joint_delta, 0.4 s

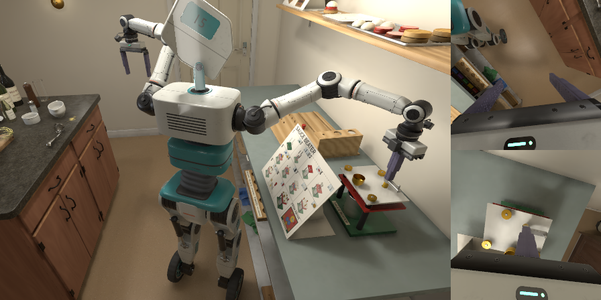R joints 128 49 72 70 64 87 -65, 52 -748 220, 0 -1 -100, -84 -54 1, 0. L joints 138 -9 93 85 43 98 101, 328 507 380, 0 -1 -100, 0 100 -1, 128. Torso joints 393. Base. Camera -838 -448 835, 77 29 -56, 35 -94 -1

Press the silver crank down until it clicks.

R502503500494499502504500 L501497499499499503502500 T499 B500500500
